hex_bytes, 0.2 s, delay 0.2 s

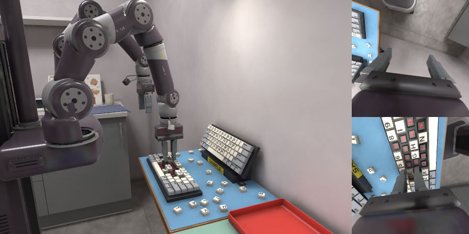R -30 327 768, 0 100 0, -95 0 -31, 22. L -149 192 1032, 0 100 0, -44 0 90, 94. Base. Camera 369, 0 22 98, 100 2 0

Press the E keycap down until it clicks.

7FC8007E8800800800EA9800800800800800800000800800800
